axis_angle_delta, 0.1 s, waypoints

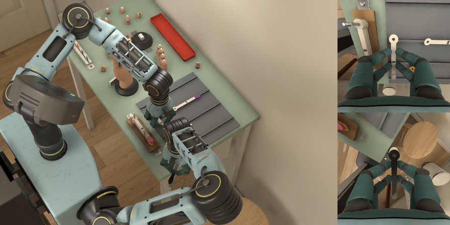R 363 -108 880, 0 0 -100, 54 -84 0, 6, tips 18 -10 131, 19 12 131, -19 12 131, -19 -11 131. L 435 84 834, 0 0 -100, 100 -3 0, 6, tips 19 11 131, 19 -12 131, -19 -12 131, -19 11 131. Base. Camera -35 -615 2227, 31 43 -85, 80 -59 -1

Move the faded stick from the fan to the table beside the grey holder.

right position: 0.0 0.1 0.0; rotation: 0.06 -0.05 1.00 0.5; gripper: 0.0; thumb: 0.0 0.2 0.0; index: 0.0 -0.7 -0.3; middle: 0.0 -0.6 -0.2; ring: 0.0 0.5 -0.2
left position: 1.1 -0.4 -1.9; rotation: 0.11 0.29 -0.95 0.3; gripper: 0.0; thumb: 0.0 -0.2 0.0; index: 0.0 0.6 -0.2; middle: 0.0 0.4 -0.2; ring: 0.0 -0.3 -0.1
base: 0.0 0.0 0.0
